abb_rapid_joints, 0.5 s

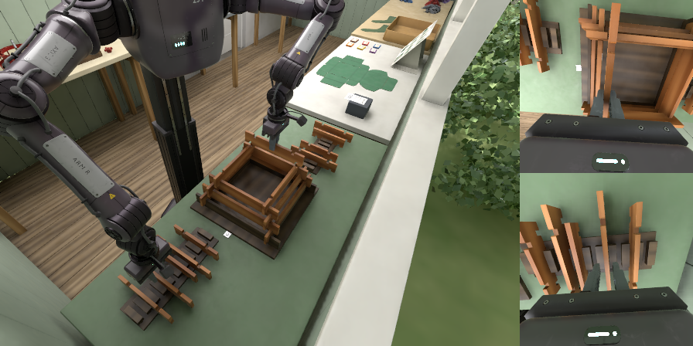R joints 76 53 -124 74 -44 3 -79, 456 -402 80, 0 0 -100, 24 -97 0, 22. L joints 85 39 -110 114 -70 -12 -3, 381 138 217, 0 0 -100, 24 -97 0, 9. Torso joints 930. Base. Camera 854 -427 850, -47 50 -73, 69 72 5
T_ROB_R: MoveAbsJ [76.4,53.0,-124.0,74.2,-44.5,3.3,-79.0], vmax, fine, tool0;
T_ROB_R: g_MoveTo 22.3;
T_ROB_L: MoveAbsJ [85.4,39.5,-109.7,113.6,-70.1,-12.1,-3.5], vmax, fine, tool0;
T_ROB_L: g_MoveTo 9.3;
Set_torso [929.6];
Set_base [0.0,0.0,0.0];

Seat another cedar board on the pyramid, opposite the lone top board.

T_ROB_R: MoveAbsJ [70.4,48.5,-123.8,66.9,-40.1,4.9,-79.3], vmax, fine, tool0;
T_ROB_L: MoveAbsJ [83.4,38.6,-110.8,111.8,-68.4,-14.2,-4.5], vmax, fine, tool0;
T_ROB_L: g_MoveTo 0.3;
Set_base [0.1,0.0,0.0];
